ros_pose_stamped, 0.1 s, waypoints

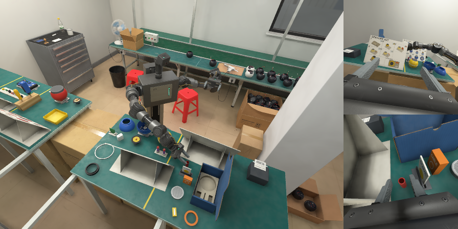R 821 -57 77, 54 54 -64, 70 -71 -1, 47. L 367 380 296, 69 -72 -7, -72 -69 -2, 110. Base. Camera 1381 -461 1140, -66 31 -68, 38 92 5
right_pose: {position: {x: 0.8206, y: -0.0571, z: 0.0766}, orientation: {x: -0.838, y: -0.344, z: -0.390, w: 0.163}}
right_gripper: {position: 0.0466}
left_pose: {position: {x: 0.3667, y: 0.3795, z: 0.2963}, orientation: {x: 0.671, y: -0.292, z: 0.629, w: 0.262}}
left_gripper: {position: 0.1100}
base: {forward: 0.0000, left: 0.0000, turn_left: 0.000}

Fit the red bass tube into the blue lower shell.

right_pose: {position: {x: 0.8255, y: -0.0505, z: 0.0566}, orientation: {x: -0.843, y: -0.336, z: -0.389, w: 0.161}}
right_gripper: {position: 0.0336}
left_pose: {position: {x: 0.3660, y: 0.3801, z: 0.2961}, orientation: {x: 0.671, y: -0.292, z: 0.630, w: 0.262}}
base: {forward: 0.0000, left: 0.0000, turn_left: 0.001}
